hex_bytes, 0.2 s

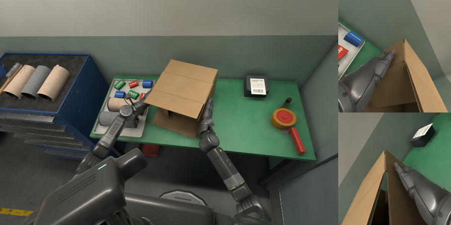R 41 808 536, -64 9 76, 76 20 62, 28, tips 55 104 75, 26 141 100, 4 153 102, -18 145 97, -40 123 85. L -125 807 613, 100 9 1, 3 -19 -98, 29, tips 55 -104 74, 27 -143 97, 4 -154 102, -18 -145 98, -40 -123 85. Base. Camera 945, -10 84 53, 99 12 0

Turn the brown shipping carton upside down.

7FD7D3862800800800B578008008008008008008008008008008008008008008007FD835854800800800B148008008008008008008007F37F38017F37F3800800800800800800
